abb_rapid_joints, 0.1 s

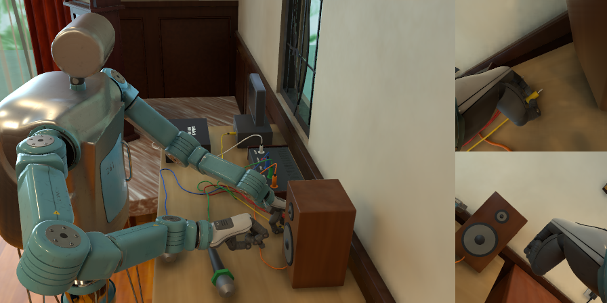R joints 93 69 -114 126 -24 -46 109, 540 -234 195, 65 17 -74, 72 19 67, 0, tips 21 44 81, 17 48 125, 6 44 74. L joints 53 0 -50 57 -2 -77 84, 628 81 -4, 9 -11 -99, -80 -60 -1, 2, tips 17 -33 106, 18 -58 108, 6 -43 74. Torso joints 304. Base. Camera 501 -1058 862, -4 89 -46, 100 5 1
T_ROB_R: MoveAbsJ [92.5,69.1,-113.8,126.4,-24.5,-45.8,109.1], vmax, fine, tool0;
T_ROB_R: g_MoveTo 0.0;
T_ROB_R: Set_thumb [20.9,44.4,80.6];
T_ROB_R: Set_index [17.4,47.6,124.5];
T_ROB_R: Set_middle [6.0,43.7,74.3];
T_ROB_L: MoveAbsJ [53.4,0.1,-50.1,57.4,-2.1,-76.6,84.0], vmax, fine, tool0;
T_ROB_L: g_MoveTo 2.2;
T_ROB_L: Set_thumb [17.2,-33.3,106.4];
T_ROB_L: Set_index [18.3,-57.6,108.1];
T_ROB_L: Set_middle [6.1,-43.4,73.8];
Set_torso [303.6];
Set_base [0.0,0.0,0.0];

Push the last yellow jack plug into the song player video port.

T_ROB_R: Set_index [17.4,47.4,124.6];
T_ROB_R: Set_middle [6.1,44.1,74.5];
T_ROB_L: MoveAbsJ [53.3,0.0,-50.1,57.2,-2.1,-76.5,84.1], vmax, fine, tool0;
T_ROB_L: g_MoveTo 0.0;
T_ROB_L: Set_thumb [18.2,-39.3,102.4];
T_ROB_L: Set_index [19.3,-51.6,104.1];
T_ROB_L: Set_middle [6.1,-43.4,71.8];
Set_base [0.0,0.1,0.0];
